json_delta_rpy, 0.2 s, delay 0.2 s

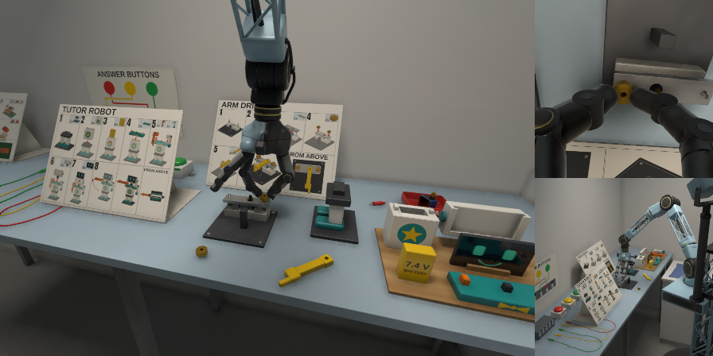R 713 -46 90, -1 3 -100, -36 93 3, 11, tips 0 -18 175, 30 118 162, 0 16 176, -30 118 163. Base. Camera 246 -341 369, 78 48 -41, 53 -85 0

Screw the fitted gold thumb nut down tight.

{"arm": {"position": {"x": -0.1, "y": 0.1, "z": -0.4}, "rotation": {"roll": 0.1, "pitch": -0.1, "yaw": -21.0}, "grip": 0.00, "index": {"index_x": 0.0, "index_y": -1.8, "index_z": 1.1}, "ring": {"ring_x": 0.0, "ring_y": -0.9, "ring_z": 1.0}}}
